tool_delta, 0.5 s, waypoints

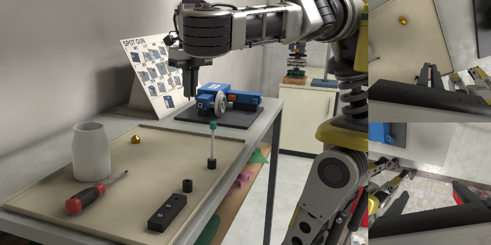R 436 169 1446, 0 100 0, -4 0 100, 110. L 18 234 976, 0 100 -1, 85 1 52, 8. Base. Camera 391, 0 31 95, 100 -1 0

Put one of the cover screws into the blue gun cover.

R500500500 L573554491500500577497 B500500500
